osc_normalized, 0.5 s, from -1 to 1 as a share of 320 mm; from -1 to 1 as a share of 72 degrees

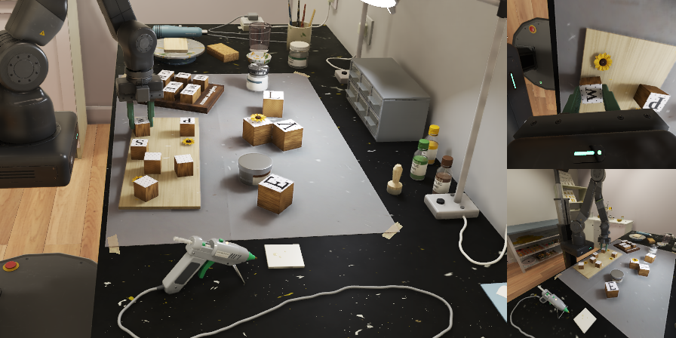R 336 66 40, 0 0 -100, 98 20 0, 37. Base. Camera 371 -1443 764, 15 86 -49, 99 -15 5

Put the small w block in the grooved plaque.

[0.000, 0.000, 0.110, -0.001, 0.002, 0.004, 0.50, 0.000, 0.000, 0.000]
